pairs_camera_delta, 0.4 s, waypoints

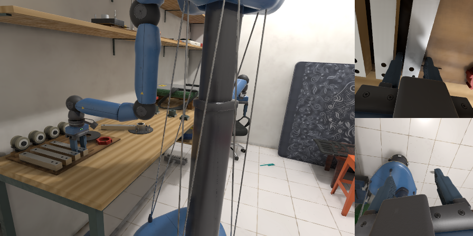R 409 -29 1415, -5 96 28, 100 6 -1, 76. L -466 150 996, -5 96 28, 36 -25 90, 42. Base. Camera 483, 5 -96 -29

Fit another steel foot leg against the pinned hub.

L: position x=+0 y=+5 z=+2 rotation rx=+0.0 ry=+0.0 rz=+0.1 grip=-40 | base forward=+0 left=+0 turn_left=+0.0
